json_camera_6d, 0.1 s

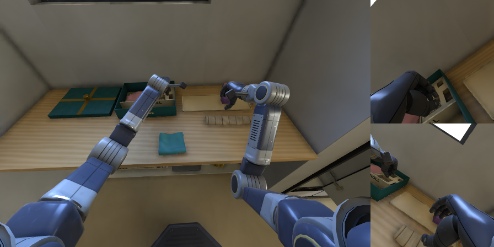R 178 -102 625, -18 41 90, -13 -91 39, 50, tips 15 14 125, 21 79 125, 4 80 125, -13 79 122, -27 82 109. L -100 -175 780, -1 37 93, 4 93 -37, 3, tips 15 -38 125, 21 -56 125, 4 -56 125, -12 -56 122, -27 -58 109. Base. Camera 1414, 0 -67 -74
{"right": {"position": [0.178, -0.102, 0.625], "rotation": [-0.975, 0.046, -0.220, -0.130, -0.913, 0.387], "gripper": 0.050, "thumb": [0.015, 0.014, 0.125], "index": [0.021, 0.079, 0.125], "middle": [0.004, 0.080, 0.125], "ring": [-0.013, 0.079, 0.122], "little": [-0.027, 0.082, 0.109]}, "left": {"position": [-0.100, -0.175, 0.780], "rotation": [0.999, -0.030, 0.028, 0.039, 0.927, -0.373], "gripper": 0.003, "thumb": [0.015, -0.038, 0.125], "index": [0.021, -0.056, 0.125], "middle": [0.004, -0.056, 0.125], "ring": [-0.012, -0.056, 0.122], "little": [-0.027, -0.058, 0.109]}, "base": [0.000, 0.000, 0.000]}

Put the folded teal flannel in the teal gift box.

{"right": {"position": [0.175, -0.109, 0.639], "rotation": [-0.977, 0.047, -0.206, -0.135, -0.888, 0.439], "gripper": 0.050, "thumb": [0.015, 0.014, 0.125], "index": [0.021, 0.079, 0.125], "middle": [0.004, 0.080, 0.125], "ring": [-0.013, 0.079, 0.122], "little": [-0.027, 0.081, 0.109]}, "left": {"position": [-0.100, -0.175, 0.780], "rotation": [0.999, -0.031, 0.028, 0.039, 0.927, -0.373], "gripper": 0.004, "thumb": [0.015, -0.038, 0.125], "index": [0.021, -0.056, 0.125], "middle": [0.004, -0.056, 0.126], "ring": [-0.012, -0.056, 0.122], "little": [-0.027, -0.058, 0.109]}, "base": [0.000, 0.000, 0.000]}
